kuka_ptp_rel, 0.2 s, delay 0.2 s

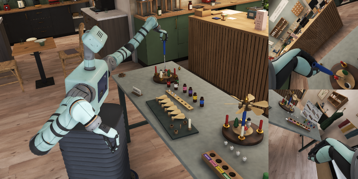R joints -20 75 67 110 125 -115 45, 320 -544 312, 0 0 -100, 100 -8 0, 0, tips 12 36 104, 18 44 105, 3 41 105. L joints 38 85 26 54 87 -112 34, 406 742 342, 0 0 -100, -81 -59 0, 9, tips 12 -29 104, 17 -53 105, 3 -48 105. Torso joints 228. Base. Camera 602 -1241 928, -21 87 -45, 98 19 -10

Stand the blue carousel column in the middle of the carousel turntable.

L: PTP_REL {A1 -1.26, A2 -0.56, A3 0.82, A4 0.68, A5 -0.27, A6 0.49, A7 0.01}
L: GRIP(0.0)
